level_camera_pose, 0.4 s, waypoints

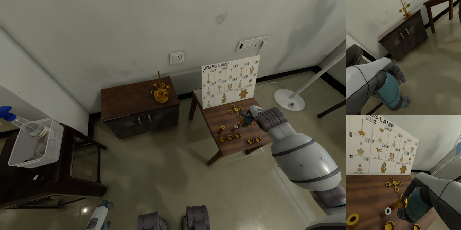R 429 678 375, 0 100 1, 50 -1 87, 15, tips 21 33 153, 24 79 155, 9 56 78. L -339 878 -88, 0 100 -1, 12 -1 -99, 45, tips 21 -25 153, 30 -91 154, 6 -91 154. Base. Head -7 58. Camera 1214, 0 85 53, 100 0 0
R607669344500600501550499587015t500500500i500500500m500500500 L415720228500600499512499401045t500500500i500500500m500500500 B500500500 E500500

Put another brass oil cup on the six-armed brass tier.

R572660354499600501534500594000t502511497i502489497 L415720228500600499512499401046 E501500
